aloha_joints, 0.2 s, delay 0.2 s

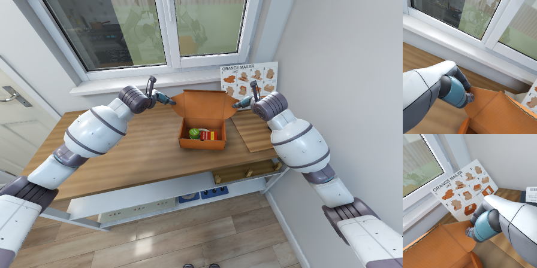R joints 45 36 -23 117 21 -74 102, 771 -187 188, 48 61 -62, 70 -70 -14, 0, tips 21 51 152, 25 68 155, 9 54 81. L joints 56 44 -38 111 32 -63 104, 796 161 188, 38 -68 -62, -80 -58 16, 0, tips 22 -52 152, 27 -69 155, 8 -54 83. Torso joints 512. Base. Head 0 48. Camera 171 0 621, 67 0 -74, 0 -100 0
[0.985, 0.768, -0.664, 1.935, 0.562, -1.105, 1.822, 0.00, 0.022, -0.052, 0.152, 0.027, -0.069, 0.155, 0.008, -0.054, 0.083, 0.784, 0.622, -0.406, 2.038, 0.363, -1.287, 1.776, 0.00, 0.021, 0.051, 0.152, 0.025, 0.068, 0.155, 0.009, 0.054, 0.081, 0.512, 0.000, 0.000, 0.000, 0.000, 0.839]

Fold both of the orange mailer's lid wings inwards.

[0.867, 0.689, -0.692, 2.128, 0.094, -1.326, 2.131, 0.00, 0.025, -0.071, 0.144, 0.029, -0.046, 0.145, 0.008, -0.055, 0.079, 0.691, 0.512, -0.502, 2.185, -0.116, -1.452, 2.010, 0.00, 0.024, 0.072, 0.144, 0.029, 0.046, 0.146, 0.009, 0.055, 0.078, 0.511, 0.000, 0.000, 0.000, 0.001, 0.839]
